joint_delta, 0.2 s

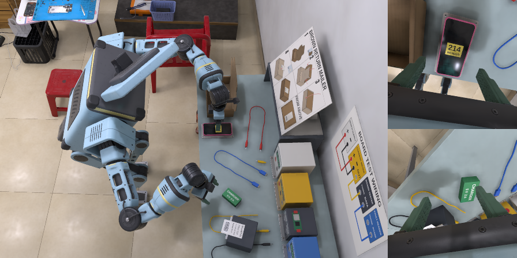R joints 65 69 -15 117 -111 99 -120, 492 -438 97, 38 -4 -92, 46 87 15, 81. L joints 135 -3 -99 66 107 -87 68, 539 -69 105, 1 0 -100, 0 -100 0, 92. Torso joints 360. Base. Camera 402 -1023 1679, 1 50 -87, 100 -3 0

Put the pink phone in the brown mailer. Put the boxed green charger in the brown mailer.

R620423428412478594503491 L493498498490495503492500 B500500500
